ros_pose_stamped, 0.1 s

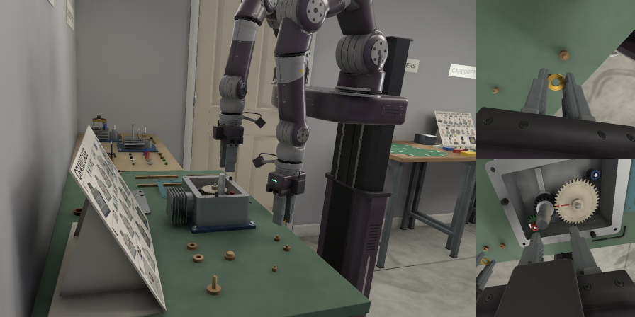R 349 36 159, 0 -1 -100, 1 -100 1, 40. L 261 237 72, 0 1 -100, -92 -39 -1, 23. Base. Camera 699 1018 426, -35 -91 -23, -94 34 8
right_pose: {position: {x: 0.3491, y: 0.0355, z: 0.1590}, orientation: {x: 1.000, y: 0.004, z: -0.002, w: 0.003}}
right_gripper: {position: 0.0402}
left_pose: {position: {x: 0.2610, y: 0.2374, z: 0.0720}, orientation: {x: -0.834, y: 0.551, z: 0.000, w: 0.004}}
left_gripper: {position: 0.0233}
base: {forward: 0.0000, left: 0.0000, turn_left: 0.000}

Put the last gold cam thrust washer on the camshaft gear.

right_pose: {position: {x: 0.3595, y: -0.0155, z: 0.1551}, orientation: {x: 1.000, y: 0.003, z: -0.002, w: 0.005}}
left_pose: {position: {x: 0.2695, y: 0.1891, z: 0.0992}, orientation: {x: -0.841, y: 0.540, z: -0.003, w: 0.001}}
left_gripper: {position: 0.0184}
base: {forward: -0.0001, left: -0.0001, turn_left: 0.000}
